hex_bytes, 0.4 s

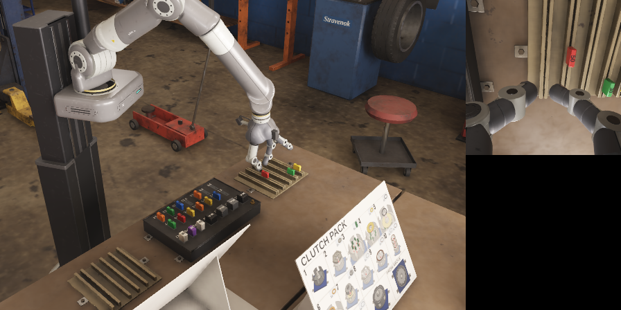R 117 866 1394, 7 99 8, 66 -11 74, 13, tips 0 -19 176, 30 125 157, 0 17 178, -30 123 159. Base. Camera 983, 1 52 86, 100 -2 0

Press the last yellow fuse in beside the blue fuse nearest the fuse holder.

705CAF88D800800800EA7800800800800800800800800800800800800800800800
